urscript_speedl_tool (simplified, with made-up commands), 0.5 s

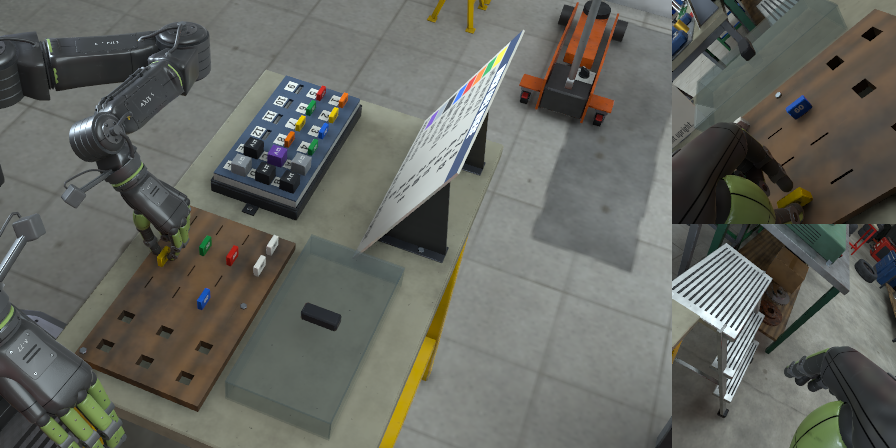R -225 856 493, 0 100 0, 90 0 -45, 96, tips 15 -12 123, 21 106 124, 4 106 125, -13 107 122, -28 104 102. L -203 1113 947, 0 100 1, -93 0 38, 3, tips 15 -34 124, 15 -61 125, 6 -43 74, -10 -40 66, -21 -39 60. Camera 1138, 5 73 68, 100 -7 0

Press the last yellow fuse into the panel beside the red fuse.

right: speedl(in_tool([0.000, 0.000, 0.000, 0.00, 0.00, 0.00]), a=5)
right: rq_move(0)
right: set_thumb([0.000, 0.000, 0.000])
right: set_index([0.000, 0.000, 0.000])
right: set_middle([0.000, 0.000, 0.000])
right: set_ring([0.000, 0.000, 0.000])
right: set_little([0.000, 0.000, 0.000])
left: speedl(in_tool([0.001, 0.002, 0.002, 0.00, 0.00, 0.00]), a=5)
left: rq_move(254)
left: set_thumb([0.002, -0.011, 0.000])
left: set_index([0.003, 0.007, -0.001])
left: set_middle([0.000, 0.000, 0.000])
left: set_ring([0.000, 0.000, 0.000])
left: set_little([0.000, 0.000, 0.000])
